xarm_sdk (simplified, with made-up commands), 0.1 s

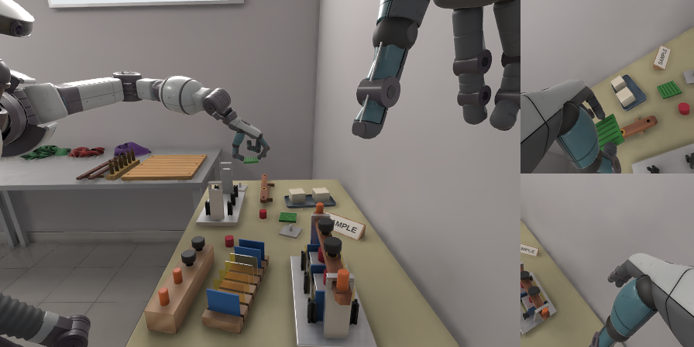R 679 -611 431, 0 0 -100, 100 0 0, 119, tips 21 -14 152, 30 130 154, 6 130 155. L 796 207 160, 1 0 -100, -96 29 -1, 31, tips 24 -23 137, 24 -93 137, 9 -56 79. Base. Camera 446 -784 461, 35 88 -32, 93 -37 -2
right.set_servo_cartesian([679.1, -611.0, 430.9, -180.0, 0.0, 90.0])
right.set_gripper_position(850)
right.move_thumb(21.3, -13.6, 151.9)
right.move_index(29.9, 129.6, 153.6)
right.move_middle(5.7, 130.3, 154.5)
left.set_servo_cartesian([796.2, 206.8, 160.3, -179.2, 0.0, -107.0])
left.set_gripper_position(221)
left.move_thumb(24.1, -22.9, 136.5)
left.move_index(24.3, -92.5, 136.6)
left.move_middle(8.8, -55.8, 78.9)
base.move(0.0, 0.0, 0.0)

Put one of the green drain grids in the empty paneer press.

right.set_servo_cartesian([679.2, -611.1, 430.5, -179.9, 0.0, 90.0])
right.move_thumb(21.2, -13.5, 151.9)
left.set_servo_cartesian([745.4, 193.1, 180.3, -179.6, -0.2, -110.0])
left.set_gripper_position(111)
left.move_thumb(23.7, -30.6, 134.9)
left.move_index(25.2, -85.7, 134.4)
left.move_middle(8.8, -55.1, 79.5)
base.move(-0.1, 0.2, 0.0)
